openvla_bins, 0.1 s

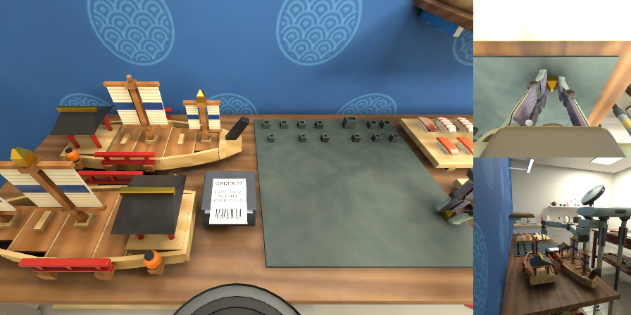R 500 127 519, -17 69 71, -1 72 -70, 18. Base. Head 0 46. Camera 491, 0 -70 -72

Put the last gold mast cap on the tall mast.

128 126 126 128 128 128 18 128 128 128 128 128
